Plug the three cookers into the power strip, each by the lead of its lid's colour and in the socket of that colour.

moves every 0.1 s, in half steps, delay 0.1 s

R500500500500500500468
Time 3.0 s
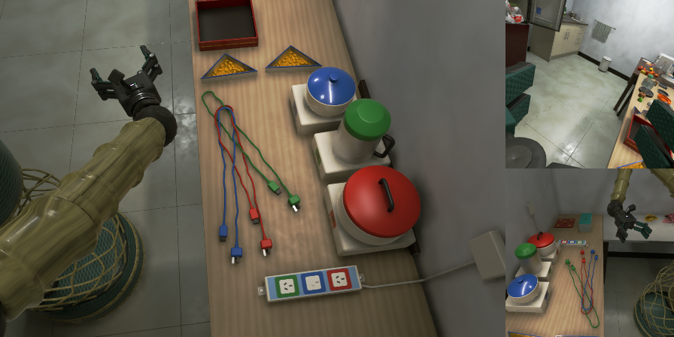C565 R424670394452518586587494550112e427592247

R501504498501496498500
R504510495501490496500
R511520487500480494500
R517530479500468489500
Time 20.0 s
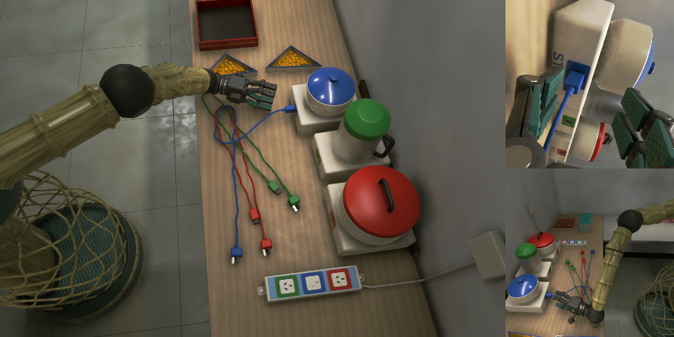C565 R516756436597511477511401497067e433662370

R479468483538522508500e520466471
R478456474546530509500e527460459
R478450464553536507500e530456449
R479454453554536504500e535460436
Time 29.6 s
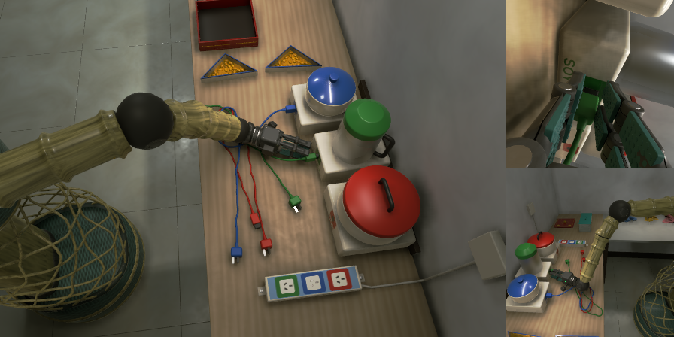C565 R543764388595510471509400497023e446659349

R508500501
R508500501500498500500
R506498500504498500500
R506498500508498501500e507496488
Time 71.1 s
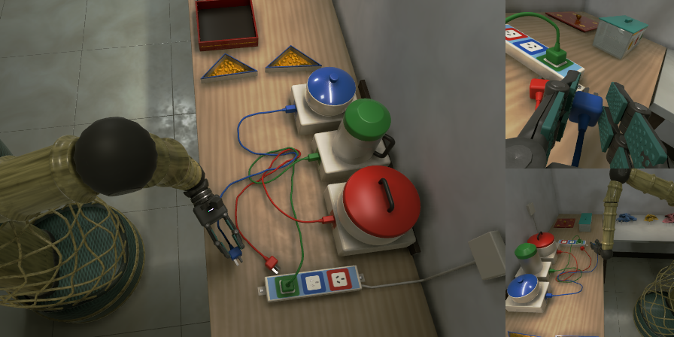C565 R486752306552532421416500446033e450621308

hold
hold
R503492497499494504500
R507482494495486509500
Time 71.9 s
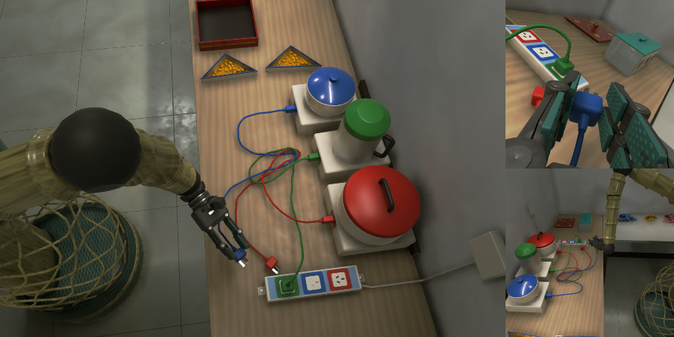C565 R490744302562534429429485431033e447612306

R550444466483456532500e459420452
R557448464481458533500e459424452
R561454464481458533500e460434453
R566460463483458534500e460440453
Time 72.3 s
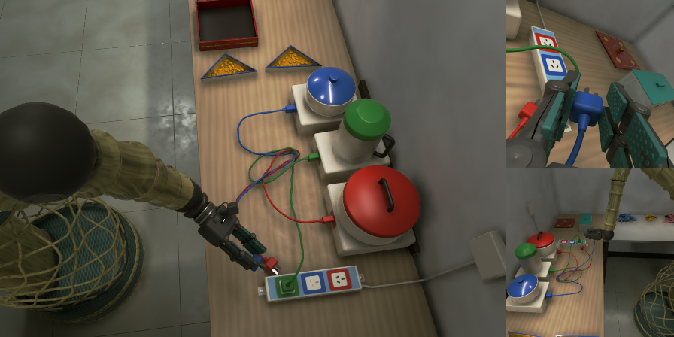C565 R502733295573542446461462416033e439595296

R567466464483460534500e464450460
R567472466482462536500e468460473
R567478470482462536500
R566484474482462536500
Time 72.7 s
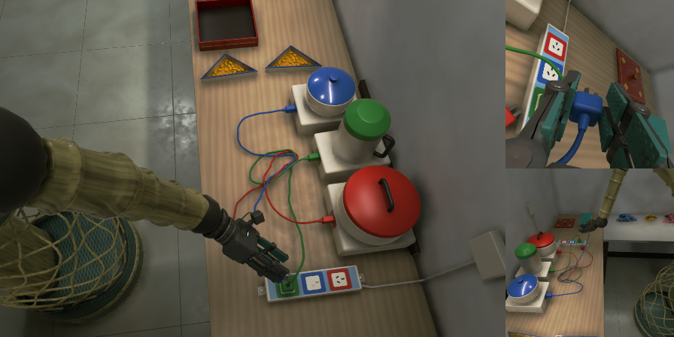C565 R517726287574555462499445417033e431584288

R565492476481462538500
R559500480481464538500
R553506486481464538500
R546510492481464538500
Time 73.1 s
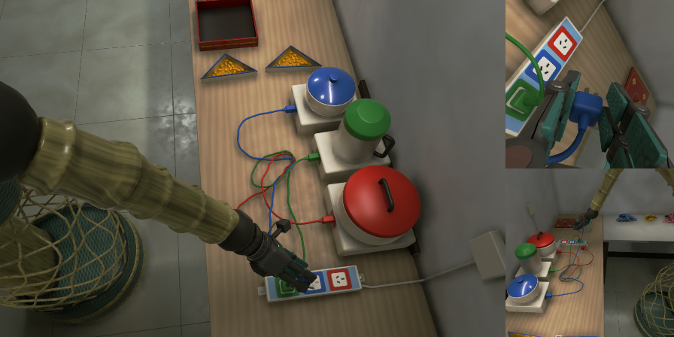C565 R532726282564573474542439433033e430583301

R542514497481464538500
R536520501481466538500
R531526508482464540500
R526532510482464542500e528592584
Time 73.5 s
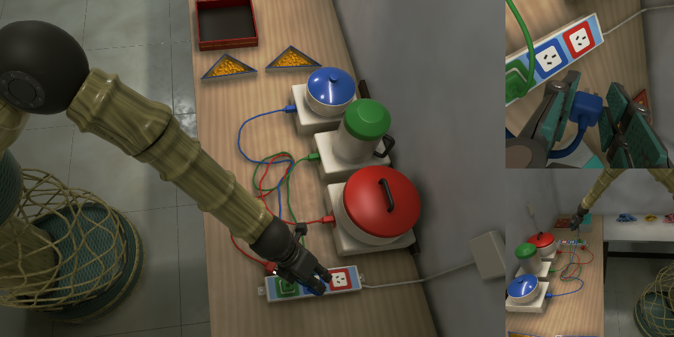C565 R539729281550584478570446453033e432593326

R520538510481462544500e530586550
R512544513483462545500
R507546520483462545500
R505546521483462543500e527584519
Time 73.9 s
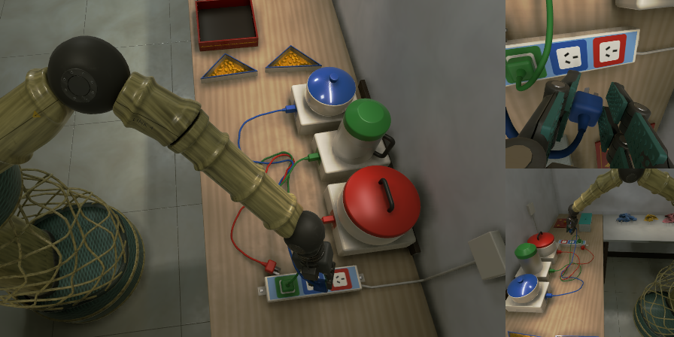C565 R543738284526594476594470482033e438612339

R500544522487466540500e522584521
R497538520489472534500e518570514
R496526516493480523500e512548509
R495516509497488514500e505532508
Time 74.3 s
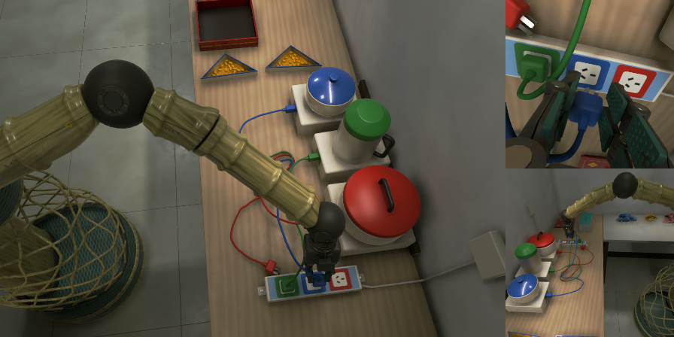C565 R544747289505595471600497507033e443629343

R496508505498494506500
R499502504499498502500
hold
R500498500
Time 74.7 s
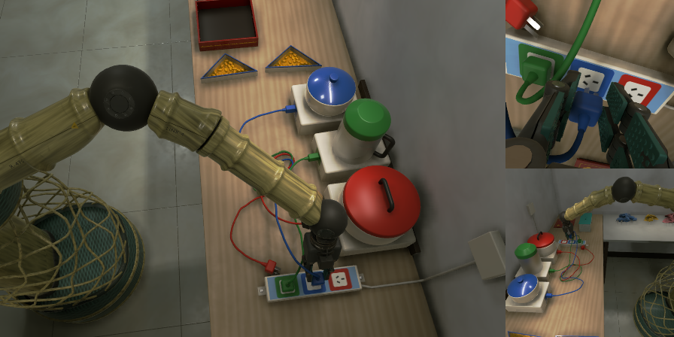C565 R543748290502595470599501511033e444634344

hold
R500502500499500502500
R498506499501500503500
R498512499
R496516499501500503500
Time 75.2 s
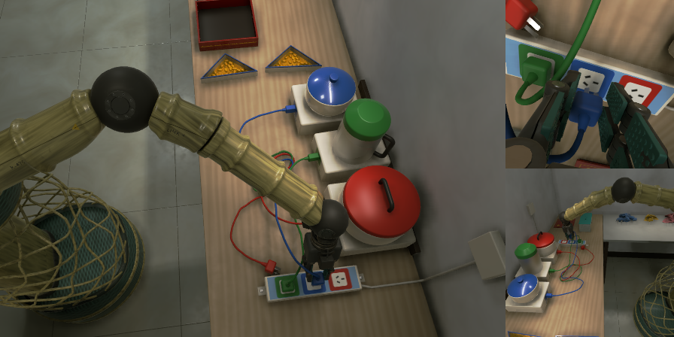C565 R543749289501595470599502511033e444635344

R496518499
R498518499501502503500
R500516500
R500514500
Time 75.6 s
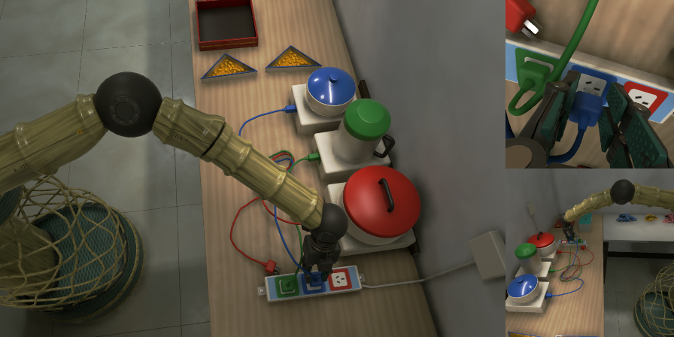C565 R543753289499596471599504511033e445637343

R500512500
R497510501
R497508501
hold
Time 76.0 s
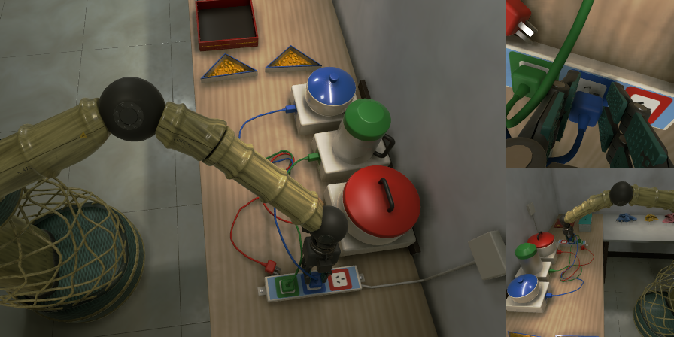C565 R543756289499596471599504510033e446639342

hold
R497502501
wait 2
R497504501
R497506501
R498510499
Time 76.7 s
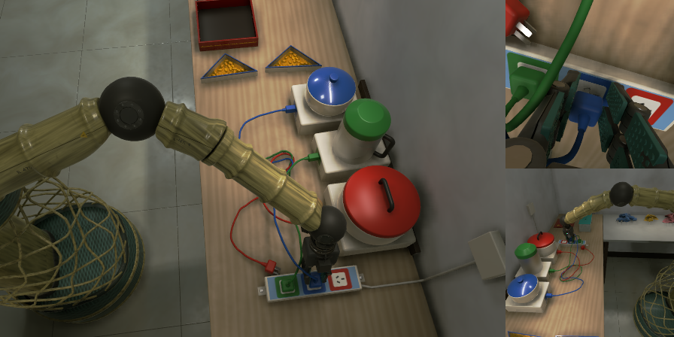C565 R543757289500595470599504510033e446640343

R498516499504500501500
R498520499
R498526499506500502500
R498532499
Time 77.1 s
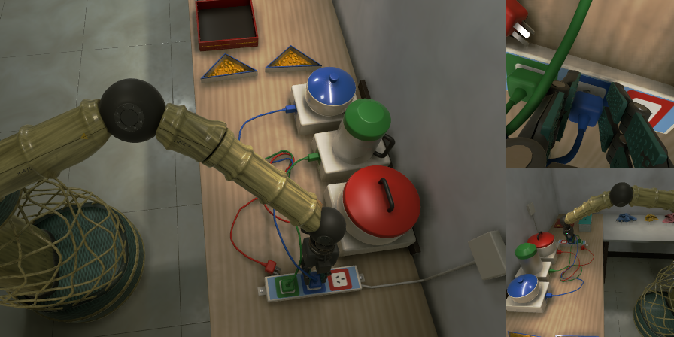C565 R543758289500596471599503511033e446641342

R497534497e507522494
R497540497506500502500e505526498
R497542497507502503500e508524490
R497542497507502503500e508524490
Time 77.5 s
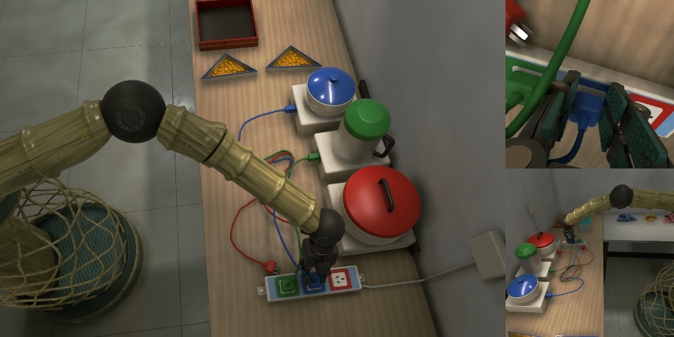C565 R543759289500596471599503511033e447643343

R498544495e510520485
hold
hold
hold
R498534495
